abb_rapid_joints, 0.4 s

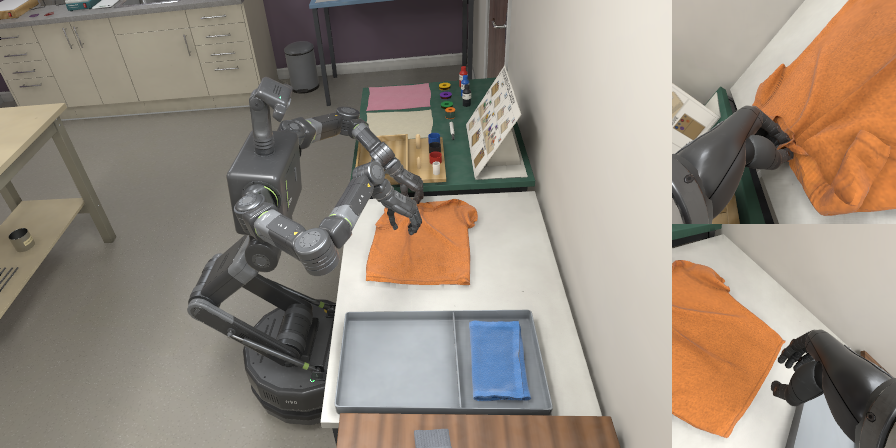R joints 106 45 -85 118 72 -86 68, 470 -134 205, -9 -1 -100, 99 9 -9, 30, tips 15 25 124, 21 69 126, 4 69 125, -12 70 122, -28 72 109. L joints 64 60 -71 122 42 -67 55, 467 215 30, 0 0 -100, -98 18 0, 0, tips 14 -38 125, 20 -53 126, 1 -50 127, -13 -47 122, -28 -49 109. Torso joints 226. Base. Camera 640 -1495 1305, -21 76 -61, 98 17 -13
T_ROB_R: MoveAbsJ [106.3,44.7,-84.9,117.8,72.5,-85.5,68.2], vmax, fine, tool0;
T_ROB_R: g_MoveTo 29.6;
T_ROB_R: Set_thumb [15.2,24.6,123.9];
T_ROB_R: Set_index [21.1,69.4,125.9];
T_ROB_R: Set_middle [4.4,69.0,125.1];
T_ROB_R: Set_ring [-12.4,70.1,121.7];
T_ROB_R: Set_little [-27.7,71.7,109.0];
T_ROB_L: MoveAbsJ [63.7,60.3,-70.9,122.3,42.1,-67.2,55.2], vmax, fine, tool0;
T_ROB_L: g_MoveTo 0.0;
T_ROB_L: Set_thumb [13.7,-38.0,125.4];
T_ROB_L: Set_index [20.5,-53.1,126.3];
T_ROB_L: Set_middle [1.2,-50.4,127.1];
T_ROB_L: Set_ring [-12.5,-47.3,121.5];
T_ROB_L: Set_little [-27.9,-49.3,109.0];
Set_torso [225.5];
Set_base [0.0,0.0,0.0];

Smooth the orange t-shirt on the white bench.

T_ROB_R: g_MoveTo 29.7;
T_ROB_R: Set_thumb [15.3,24.5,123.9];
T_ROB_R: Set_middle [4.3,68.9,125.1];
T_ROB_R: Set_ring [-12.4,70.2,121.7];
T_ROB_R: Set_little [-27.9,71.8,109.0];
T_ROB_L: MoveAbsJ [63.0,60.1,-71.1,122.1,41.1,-66.6,55.5], vmax, fine, tool0;
T_ROB_L: Set_thumb [19.2,-75.2,106.1];
T_ROB_L: Set_index [19.4,-32.7,116.7];
T_ROB_L: Set_middle [5.4,-38.1,119.7];
T_ROB_L: Set_ring [-12.5,-47.2,121.5];
T_ROB_L: Set_little [-27.8,-49.3,109.0];
